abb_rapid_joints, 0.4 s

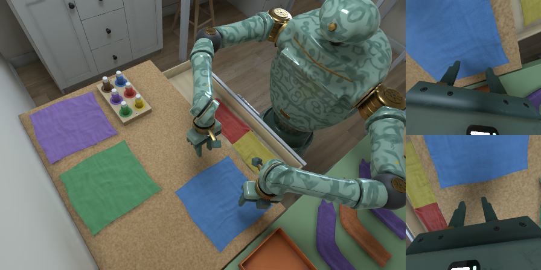R joints 109 15 -94 70 -109 95 -64, 619 -35 858, 0 18 -98, 100 0 0, 36. L joints 108 37 -94 88 -124 102 -110, 609 204 845, 8 0 -100, -77 63 -6, 59. Torso joints 180. Base. Camera 947 237 1636, -39 -35 -85, -78 61 11
T_ROB_R: MoveAbsJ [109.2,14.5,-93.7,69.6,-109.2,95.5,-64.3], vmax, fine, tool0;
T_ROB_R: g_MoveTo 36.2;
T_ROB_L: MoveAbsJ [108.3,37.3,-93.6,87.9,-123.9,102.4,-110.1], vmax, fine, tool0;
T_ROB_L: g_MoveTo 59.5;
Set_torso [180.4];
Set_base [0.0,0.0,0.0];

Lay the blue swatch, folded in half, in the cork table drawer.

T_ROB_R: MoveAbsJ [108.2,8.3,-94.0,61.3,-108.9,94.9,-66.1], vmax, fine, tool0;
T_ROB_L: MoveAbsJ [107.5,36.6,-92.0,79.5,-120.7,105.4,-104.6], vmax, fine, tool0;
T_ROB_L: g_MoveTo 52.0;
